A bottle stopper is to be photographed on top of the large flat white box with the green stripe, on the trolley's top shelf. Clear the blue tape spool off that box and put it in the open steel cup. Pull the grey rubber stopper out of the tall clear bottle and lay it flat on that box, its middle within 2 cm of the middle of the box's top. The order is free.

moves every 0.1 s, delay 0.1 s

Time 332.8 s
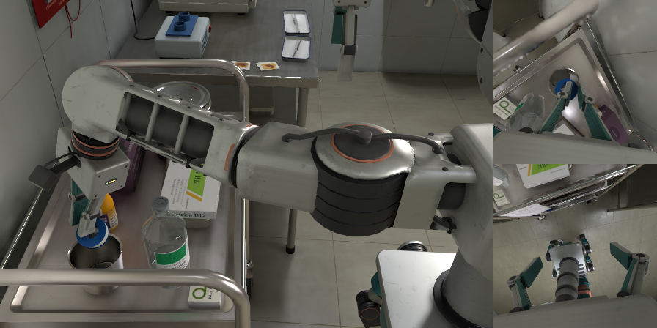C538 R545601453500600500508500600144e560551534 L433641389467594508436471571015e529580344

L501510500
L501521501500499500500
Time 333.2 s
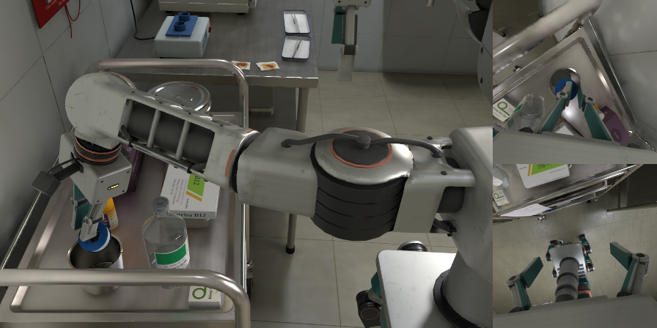C538 R545601453500600500508500600144e560551534 L433645390467594508435471571015e529581344

L500535500
L501536500
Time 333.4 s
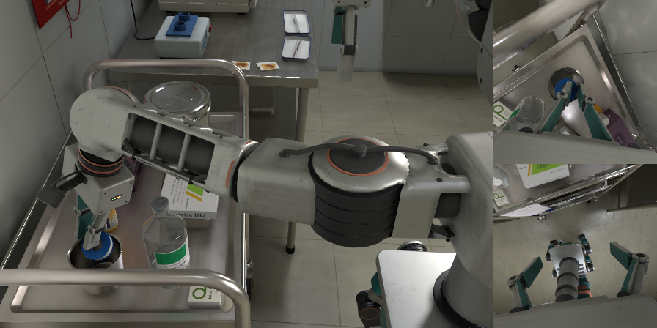C538 R545601453500600500508500600144e560551534 L433650390467594508435472571015e529584344

L500532500
L500528500
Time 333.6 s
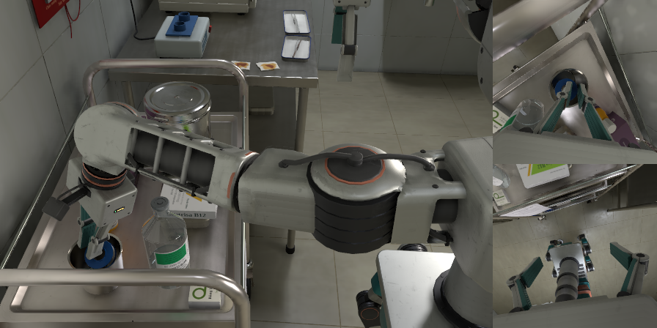C538 R545601453500600500508500600144e560551534 L433656390468594508435472570015e529588345

L500522500
L500518500
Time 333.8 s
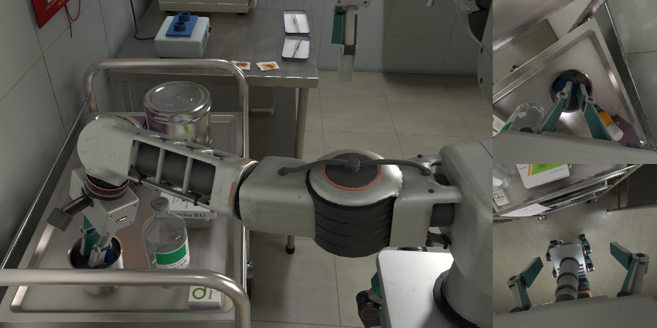C538 R545601453500600500508500600144e560551534 L433661390468594508435472570015e529590346

L500511500
hold
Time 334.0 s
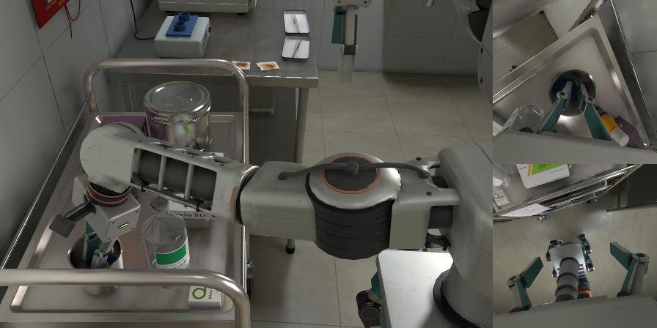C538 R545601453500600500508500600144e560551534 L433664390467594508435471570015e530592346

hold
hold
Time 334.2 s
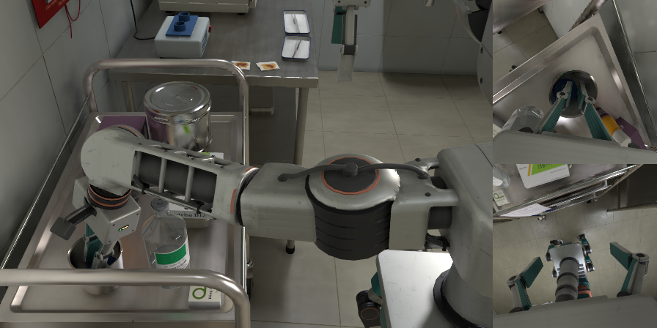C538 R545601453500600500508500600144e560551534 L433665390467594508435471570015e530593347

hold
R490511492498496504460 L500501500500500500506
R478521483497492509500 L500498500
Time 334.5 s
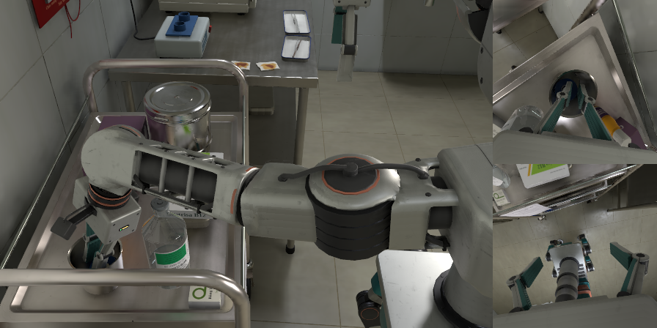C538 R545601453500600500508500600144e560551534 L433665390467594508435471570015e530593347

R466531473495488513500 L500485500
R459533468494486516500 L499470500
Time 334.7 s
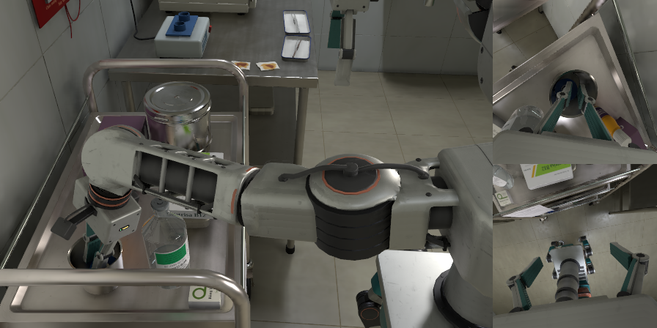C538 R542604451496600498504502600143e559553533 L434665390467594508435471570015e530593347

R455532464493485518500 L500458499
R453529463493485519500 L501453499500501500500
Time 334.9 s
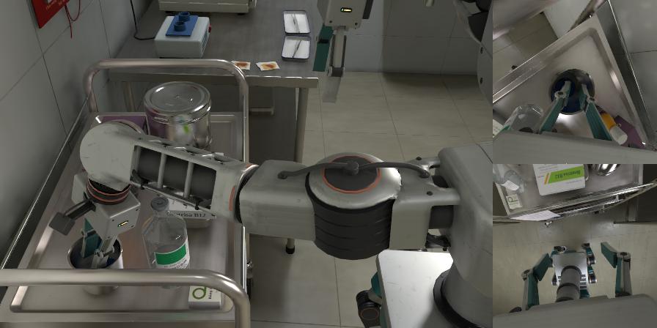C538 R535609445489599495496504600103e556556531 L433661390467594508435471571021e529591346

R451526462493485519500 L503452499498504499500
R450523462493484519500e488529489 L506451498496508499500
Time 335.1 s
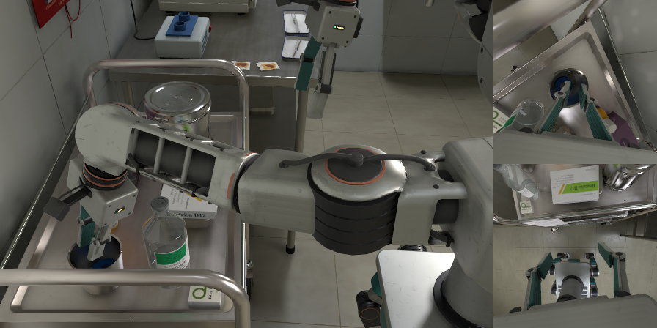C538 R528615439479597490487507599104e554560529 L433653390467594508435471571021e529586344

R451522463492484519500 L516450496492513499500
R451521464492484520500 L528450493490517499500e502469468
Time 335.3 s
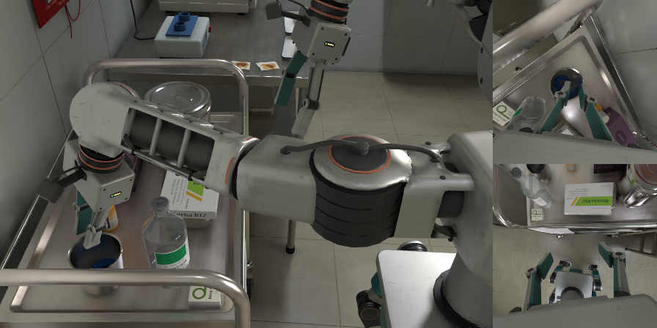C538 R519619433470594485477509597104e552564526 L434645389468594508438473573021e529582342

R452521464492484520500 L541452492489519499500e504468459
R453521465493484520500 L550456491488520499500
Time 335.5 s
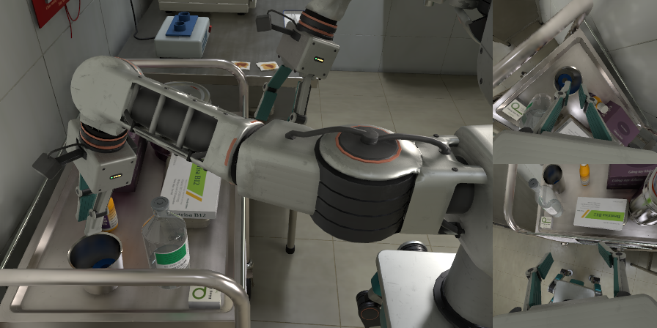C538 R511622427462590477467510594104e550569525 L438636389468595505445477580021e529576338

R455523467493484519500 L554462496488520499500
R457525469492484519500 L555467501487520498500
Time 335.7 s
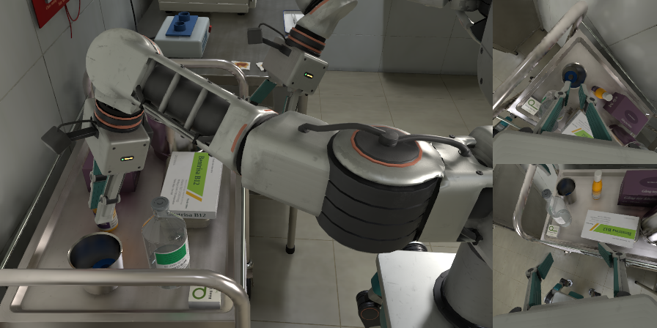C538 R501627420454583469455509589104e548578523 L448627387468595502457484589021e531568326

R460530471492484519500 L550474510487520498500
R463533474492485519500 L541481516488518497500
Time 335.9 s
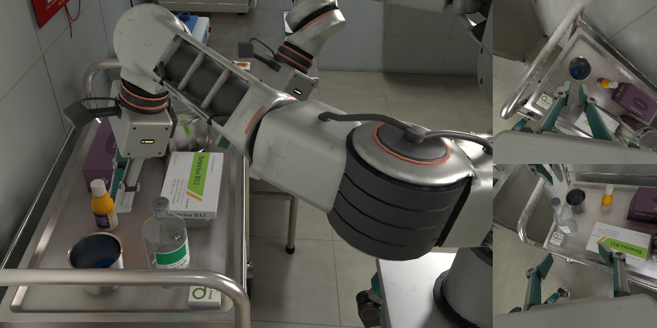C538 R496630416450578463449508585104e548581522 L455623387468595500465489593021e531565324

R468535478493486518500 L526490515492513498500
R474533483494488516500 L513495510
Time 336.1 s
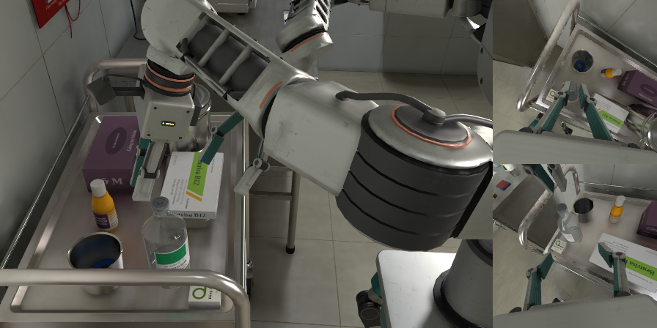C538 R489635411446571455440505580104e548588522 L462619389468595496476496597021e532560323

R483524489496491511500
hold
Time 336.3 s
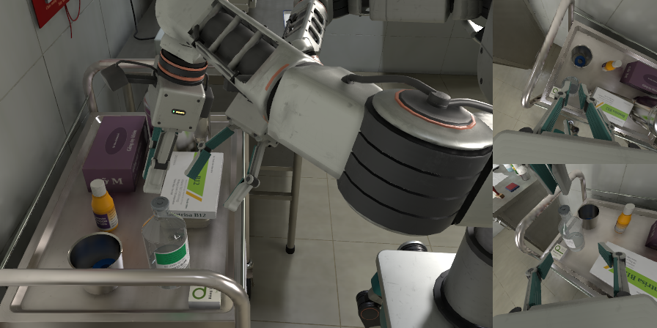C538 R485641408443564448434502575104e549596521 L465618391469595495481499598021e533558324

L501500500
hold
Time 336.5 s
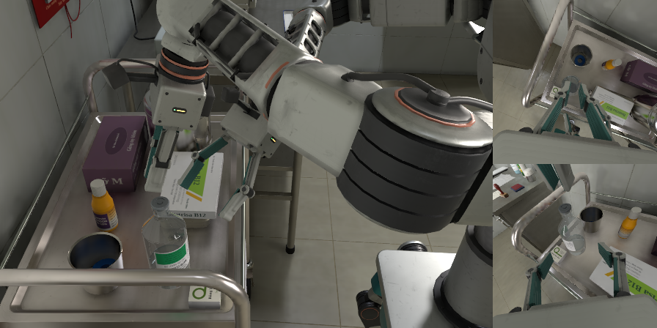C538 R483644407443561445431500572104e550599521 L466617391469595495482500598021e533558324

hold
hold
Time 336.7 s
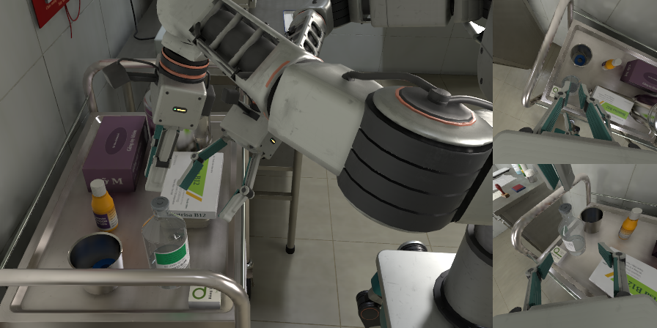C538 R483644407442560445431500572104e550600522 L466617391469595495482500598021e533558324

R492504492 L500506499500500500529
R485507484 L500512498
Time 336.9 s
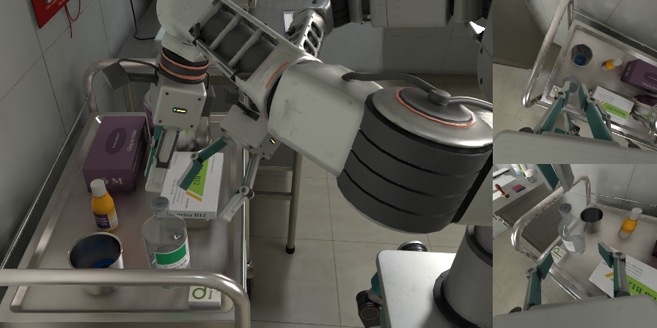C538 R482644407442560445431500572104e550600522 L466618391469595495481500598021e533558324

R479511477500500501500 L500517497
R477513476 L499518498
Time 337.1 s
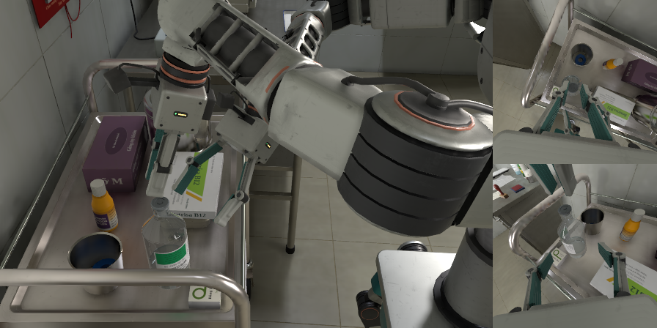C538 R479646403442560445431500572104e549600519 L466620391469595494481500598039e533559324

R477514477 L500516499
R477514477e491499469 L500515500
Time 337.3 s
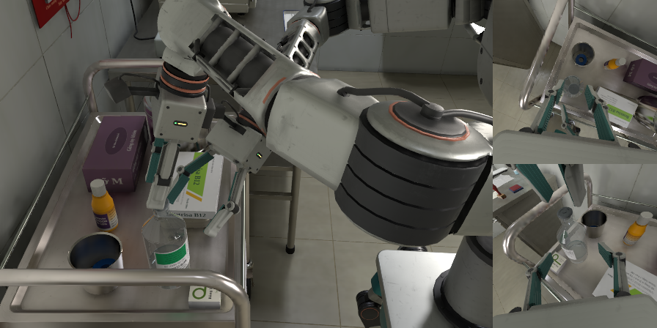C538 R475648399442560445431500572104e548601514 L466623390469595495482500598050e532561323

R477513477e491497469 L500515499
R479511479 L500513499
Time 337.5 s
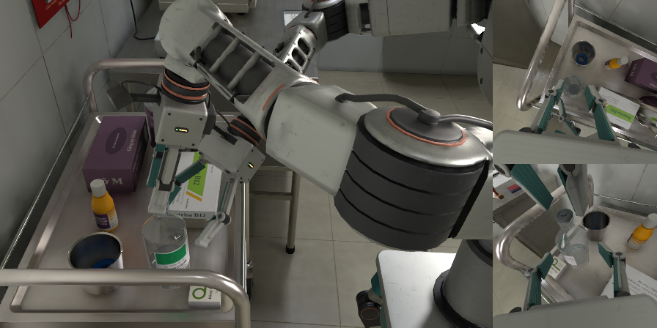C538 R472651396442560445431500572104e546602509 L466625390469595494482500598050e532562323

R485508486 L500509500
hold
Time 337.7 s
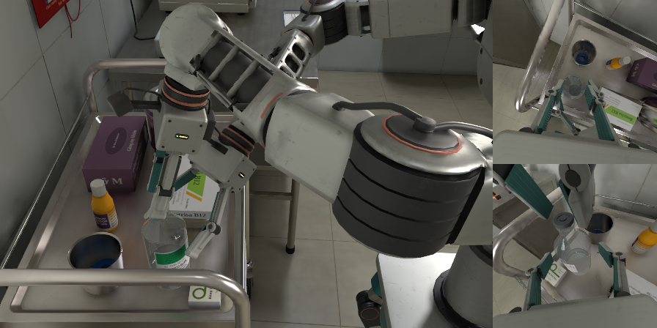C538 R468652392442560445431500572104e545601504 L466628390469595495481500598050e532564323

hold
hold
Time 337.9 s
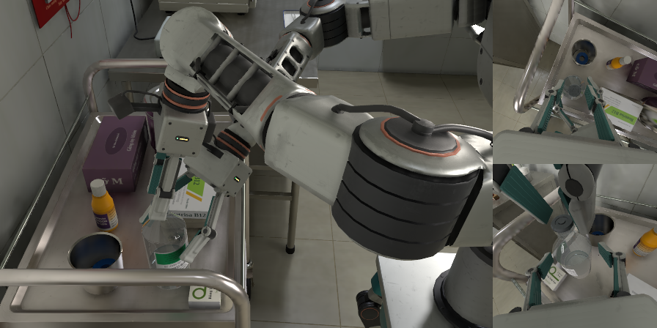C538 R467653391442560445431500572104e544601501 L466628390469595495482500598050e532564323

hold
R500500499500500500460 L500500500499500500471
R500500500500500500460
R500500500500500500460
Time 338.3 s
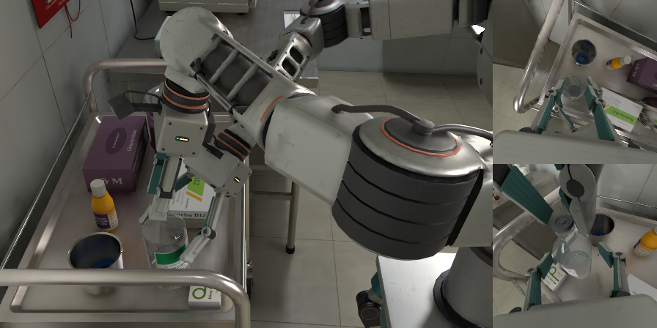C538 R467653391442559445431500572104e544602501 L466628390469595494481500598050e532564323

R500500500500500500460
hold
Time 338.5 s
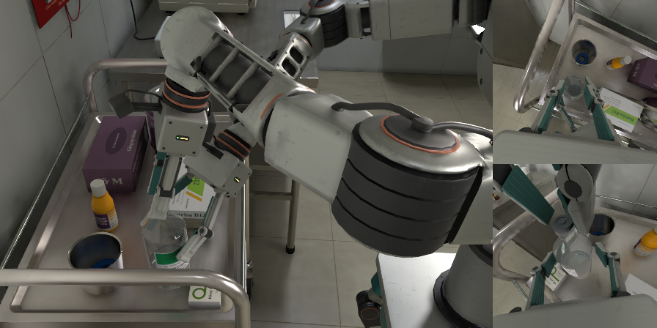C538 R467653391442560445431500572078e544602501 L466628390469595494481500598037e532564323

hold
hold
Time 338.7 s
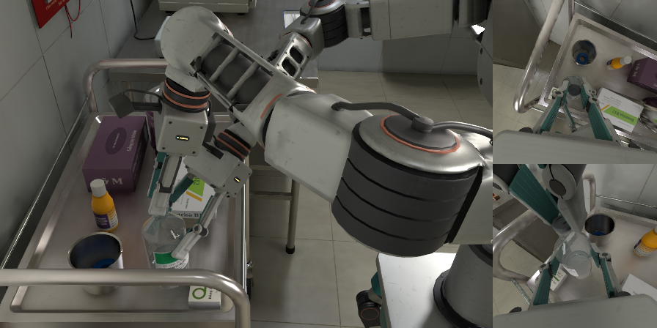C538 R467653391442559444431500572066e544602501 L466628390469595494482500598028e532564323

hold
R500500500500500500494 L500498500
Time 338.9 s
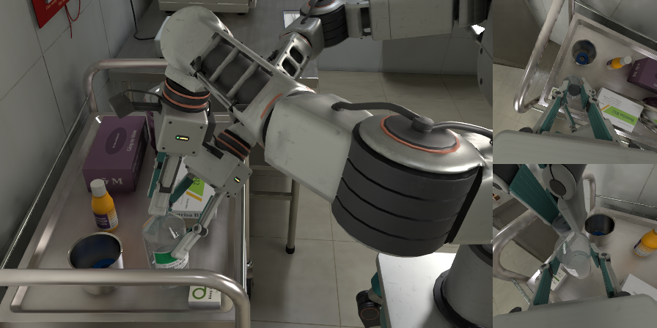C538 R467653391442559445431500572065e544602501 L466628390469595494482500598028e532564323

R500501500 L500493500
R500502500 L500488500
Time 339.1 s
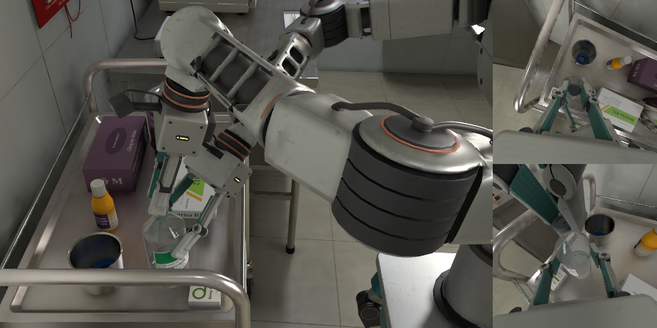C538 R467653391442559445431500572065e544602501 L466628390469595494481500598028e532564323

R500503501 L500483500
L500477501
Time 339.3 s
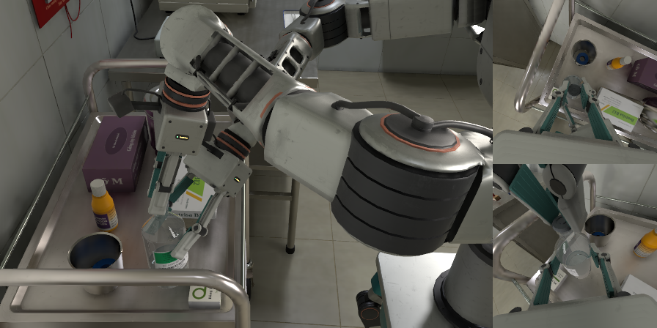C538 R467652391442559444431500572065e544602501 L466627390469595494481501598028e532563323

R500503500 L500477500
L500480500
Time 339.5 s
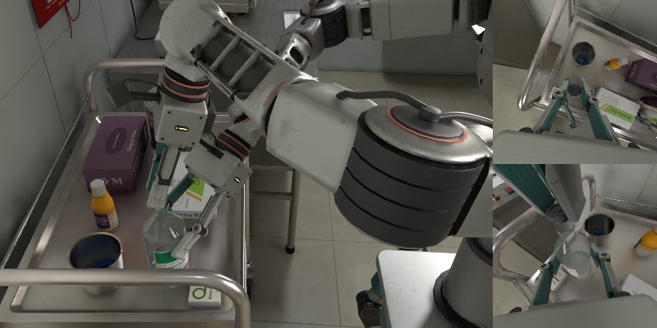C538 R467653391442559444431500572065e544602501 L466623390469595494482500598028e532561324

L500487500
hold
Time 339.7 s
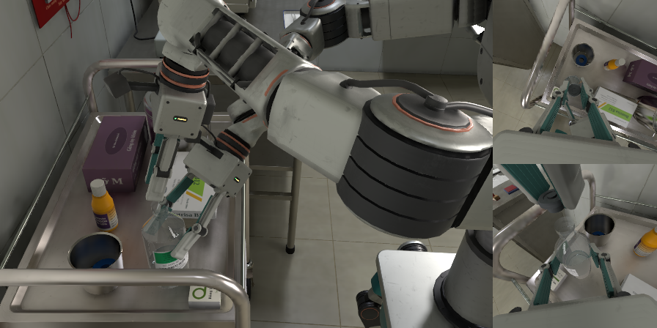C538 R467653391442559444431500572065e544602501 L466620390469595494481500598028e533559324

hold
hold
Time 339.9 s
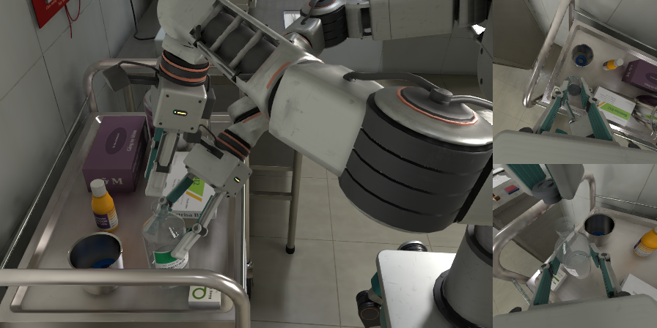C538 R467653391442559444431500572065e544602501 L466618390469595494482500598028e533558324

R500503500500500500538
hold
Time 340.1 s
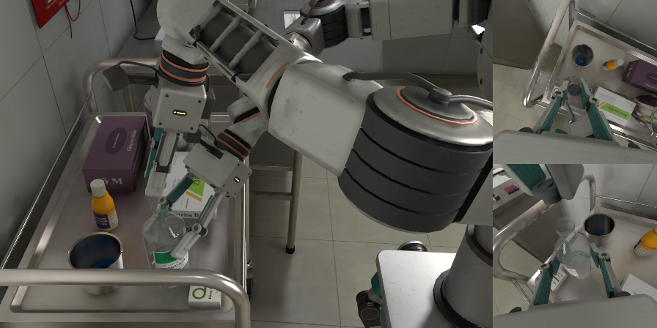C538 R467653391442559444431500572065e544602501 L466618390469595494482501598028e533558324

hold
hold
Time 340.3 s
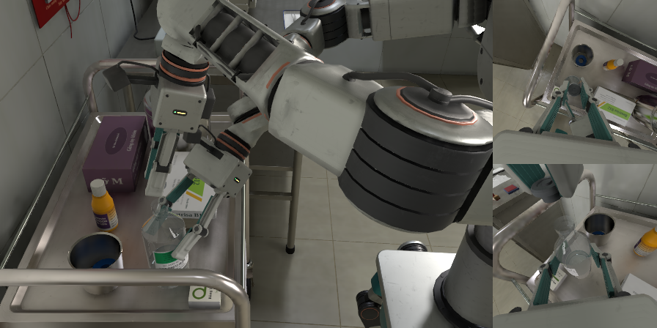C538 R467654391442559444431500572088e544602501 L466618390469595494482501598028e533558324

hold
hold
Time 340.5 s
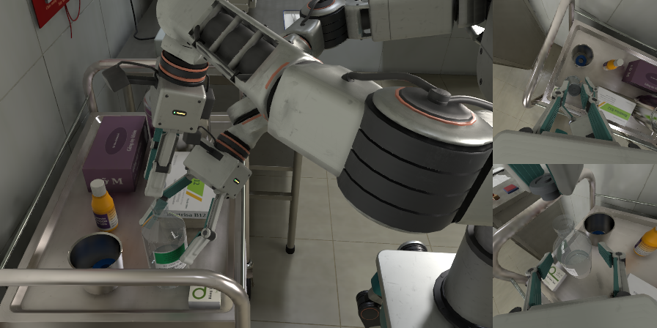C538 R467654391442559444431500572103e544602501 L466618390469595494482501598028e533558324

R506497505 L496499508500502499500
R516491515 L490497523500506499500e496504522
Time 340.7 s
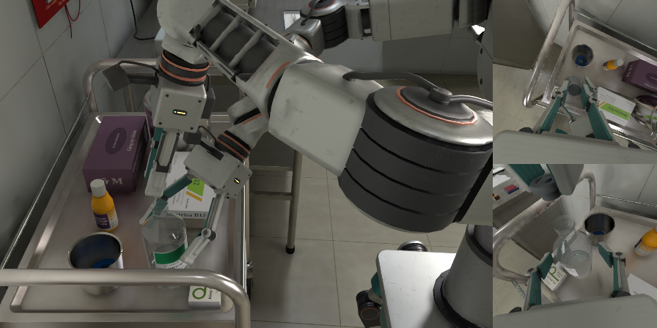C538 R467654391442559444431500572103e544602501 L466618390469595494482500598028e533558324

R527484527 L488499541500510500500
R535479536 L490506556500514500500
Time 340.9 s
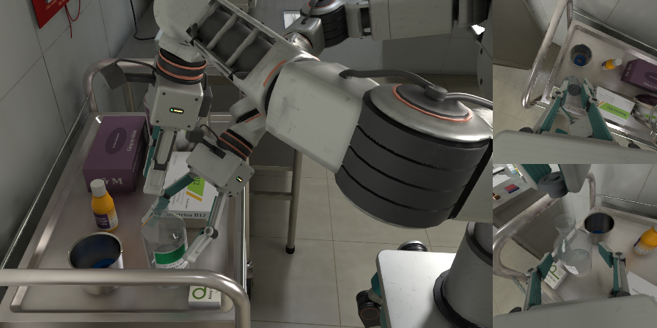C538 R469653392442559444431500572103e545602504 L464618393470595495484501599028e532558327

R541480540500499499500 L496515563500516501500
R543483543500497499500 L502524564501516501500
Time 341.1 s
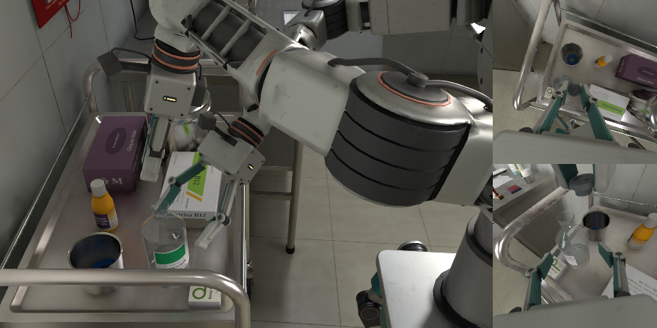C538 R474650398442559444431500572103e546600511 L463618401470595496491501600028e531559335

R544488545500496499500 L508531562501515501500
R545495546501496500500 L513537559501515501500
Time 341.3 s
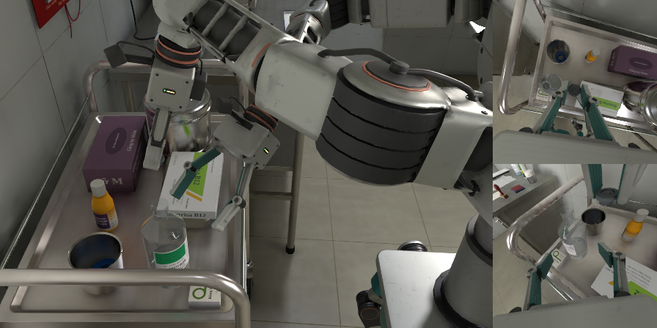C538 R483646407442559443430500571103e551597525 L463623415470595500503501600028e530563347

R545500547501496500500 L516542555501515501500
R544504547500496500500 L518546551500515501500e500531529
